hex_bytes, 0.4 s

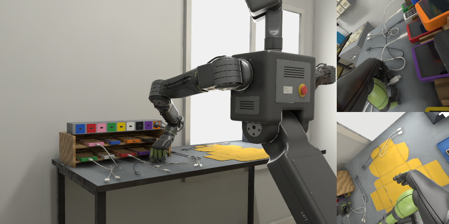R 462 33 1801, -72 42 -55, -5 77 64, 96, tips 15 -12 123, 21 106 124, 4 106 125, -13 107 122, -28 104 102. L -46 308 1487, -4 100 1, 58 1 82, 12, tips 17 -28 106, 17 -66 107, 7 -44 74, -10 -41 66, -22 -39 59. Base. Camera 303, 0 5 100, 100 -1 0

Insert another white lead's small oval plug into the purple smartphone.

8008008008008008000008008008008008008008008008008008008008008008008008037F5800800800F7080C7B980D80F86C805800800800800800800800800800800800800
